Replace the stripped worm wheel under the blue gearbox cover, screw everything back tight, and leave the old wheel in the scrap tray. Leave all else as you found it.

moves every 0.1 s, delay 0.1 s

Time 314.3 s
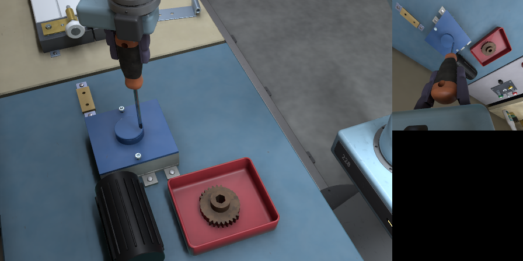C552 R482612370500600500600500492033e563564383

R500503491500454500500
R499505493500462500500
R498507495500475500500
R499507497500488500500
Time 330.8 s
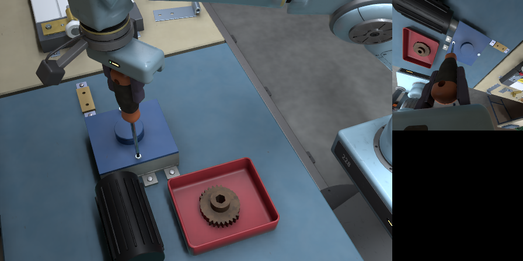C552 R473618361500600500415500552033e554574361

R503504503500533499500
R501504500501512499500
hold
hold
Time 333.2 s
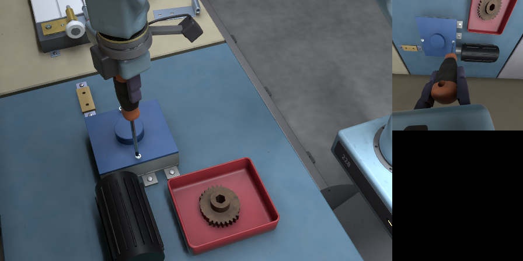C552 R480617356500600500568500426033e560566375

R503500507501449500500
R501500507501449500500
R500499508500448500500
R498500507500449500500
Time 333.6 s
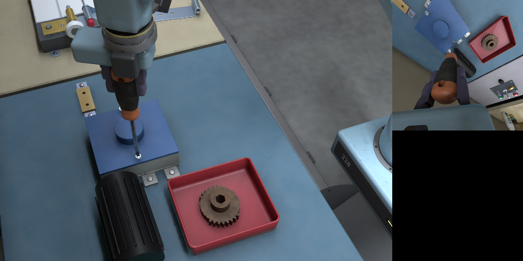C552 R481617359500600500600500495033e560565380

R497501506500452500500
R498504504500469500500
R499507502500491500500
R501506497500517500500
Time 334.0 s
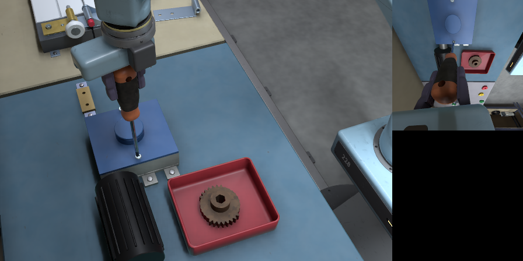C552 R480618362500600500582500557033e559566384

R502504494500538500500
R502504493499549500500
R501504492499552500500
R499504492499553500500
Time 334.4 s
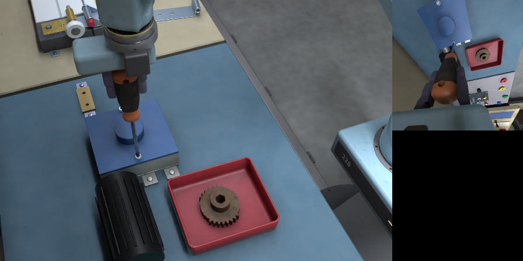C552 R481618360500600500599500516033e560565382

R497504491499552500500
R496504492499553500500
R495504493499554500500
R494504494499554500500
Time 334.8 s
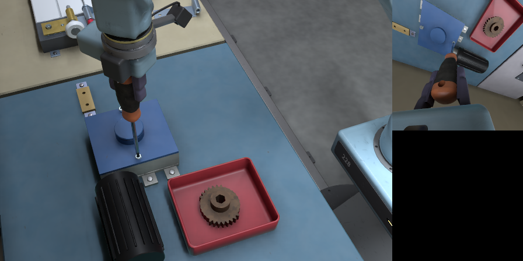C552 R481618357500600500580500441033e560566376

R492504495499555500500
R491504496499556500500
R491504498500556501500
R491504500500557501500
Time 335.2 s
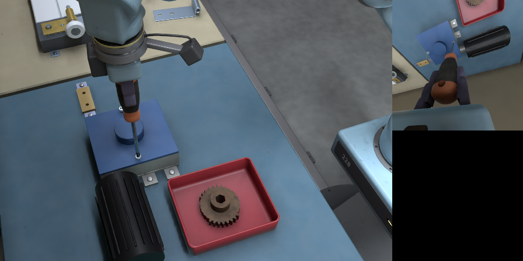C552 R478618355501600500512500401033e558569371

R491504502499558501500
R492504504499559501500
R493504505500558500500
R494505506500558500500
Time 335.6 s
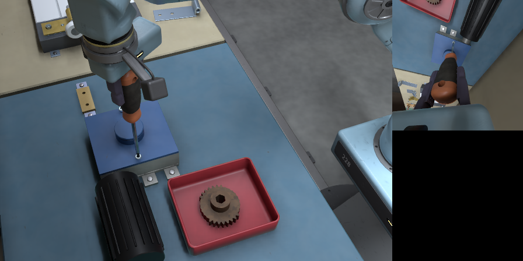C552 R475618356500600500433500426033e556571367

R496504508500558500500
R498505508500558500500
R499505508500558500500e500505487
R501505508500558500500e501504485
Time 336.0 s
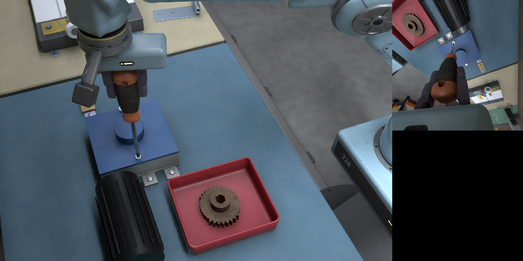C552 R473618359500600500400500503033e554574363

R503505507500558500500
R504504506500554500500
R503500503500535499500
R501496500500509499500
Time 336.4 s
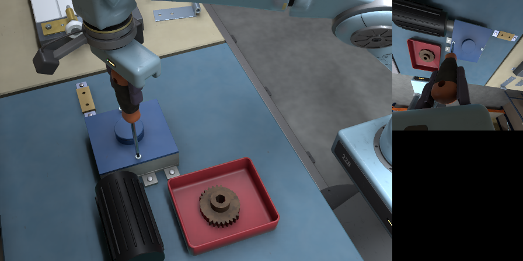C552 R474618362500600499435500576033e555575358

R498495497500479500500
R497497495500456500500
R496500494501446500500
R497499492500443500500
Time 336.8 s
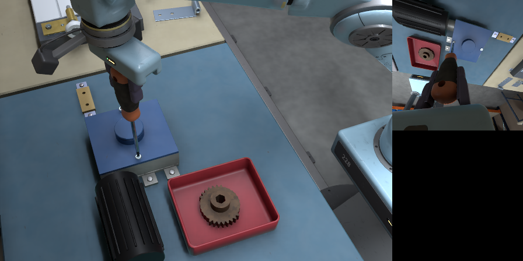C552 R473617361500600500419500559033e555575360

R499499491500443500500
R500500492500444500500
R503500492501444500500
R504500493501444500500
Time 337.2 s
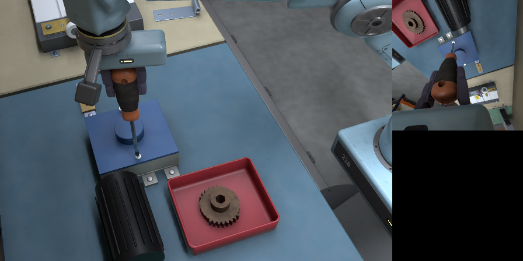C552 R473617358500600500403500477033e554573364

R506499494500443499500
R507499496500443499500
R508500497501444500500
R508500498501444500500
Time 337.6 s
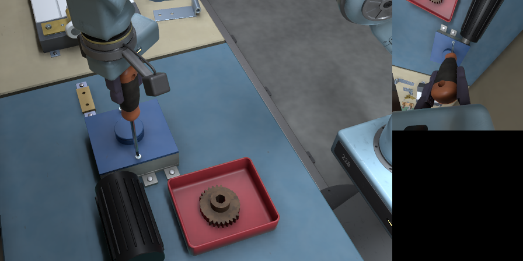C552 R475617355501600500455500411033e556571368

R508500500500444500500
R507500502500446500500
R507499504500447500500
R507500505501446500500
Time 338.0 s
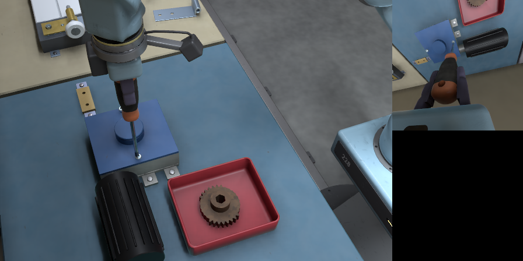C552 R479617355500600500536500407033e559567372

R505500506501446500500
R504499507500447500500
R502500507500449500500
R501500508500448500500
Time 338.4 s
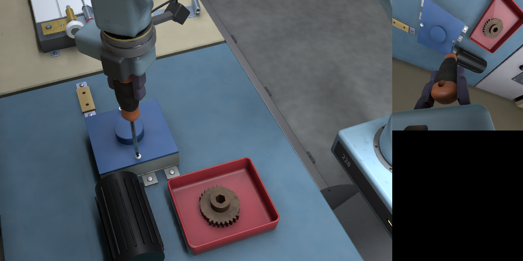C552 R481617358500600500592500462033e561565378

R499499507500449500500
R498500507500450500500
R497500506501455500500
R498500504500473500500
